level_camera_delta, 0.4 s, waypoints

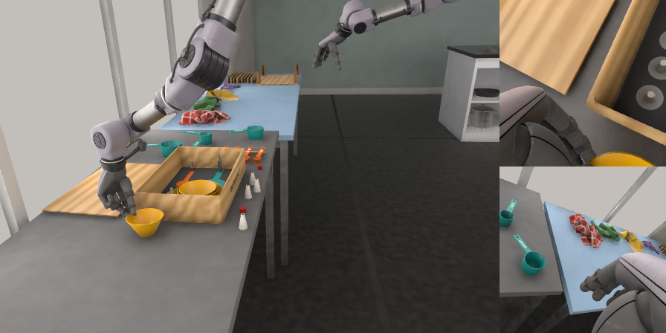R 300 232 1579, 0 100 0, -66 0 75, 96, tips 15 -12 123, 26 105 124, 5 106 125, -16 106 122, -40 102 103. L -346 514 939, 42 85 -33, 66 -53 -53, 0, tips 15 -40 123, 21 -53 124, 5 -50 125, -11 -40 62, -27 -38 56. Base. Camera 573, -1 38 92, 100 4 0

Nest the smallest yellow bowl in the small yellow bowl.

R500500500 L503425504501498500501t504473487i499514494m500514492r500499496l500499497 B500500500
